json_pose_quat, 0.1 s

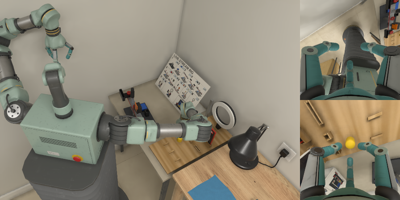R 395 -512 89, -1 0 -100, 19 98 0, 47, tips 0 -31 147, 27 16 147, -27 16 146. L 364 169 571, -1 0 -100, 69 -72 -1, 59, tips 0 38 139, 32 -19 139, -32 -19 139. Base. Camera -520 -392 1340, 68 7 -73, 17 -98 6
{"right": {"position": [0.395, -0.512, 0.089], "rotation": [0.004, -0.093, -0.996, 0.002], "gripper": 0.047, "thumb": [0.000, -0.031, 0.147], "index": [0.027, 0.016, 0.147], "middle": [-0.027, 0.016, 0.146]}, "left": {"position": [0.364, 0.169, 0.571], "rotation": [0.002, -0.928, -0.372, 0.005], "gripper": 0.059, "thumb": [0.000, 0.038, 0.139], "index": [0.032, -0.019, 0.139], "middle": [-0.032, -0.019, 0.139]}, "base": [0.000, 0.000, 0.000]}

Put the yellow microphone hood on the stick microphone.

{"right": {"position": [0.395, -0.513, 0.084], "rotation": [0.001, -0.093, -0.996, 0.000], "thumb": [0.000, -0.032, 0.147]}, "left": {"rotation": [0.001, -0.928, -0.372, 0.005], "thumb": [0.000, 0.038, 0.140], "index": [0.033, -0.019, 0.139]}}
